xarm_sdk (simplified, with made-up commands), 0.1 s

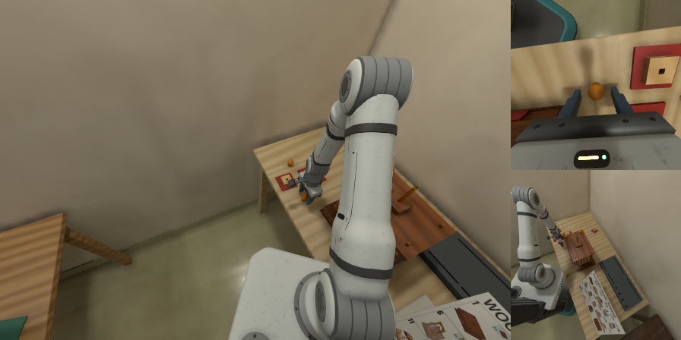R 471 68 34, 0 0 -100, 80 59 0, 56. Base. Camera -5 169 819, 57 15 -81, 26 -97 0
arm.set_servo_cartesian([471.3, 67.8, 33.7, -179.9, 0.2, 126.5])
arm.set_gripper_position(434)
base.move(0.0, 0.0, 0.0)

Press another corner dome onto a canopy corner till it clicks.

arm.set_servo_cartesian([471.4, 67.8, 21.5, -180.0, 0.2, 126.5])
base.move(0.1, 0.0, 0.0)
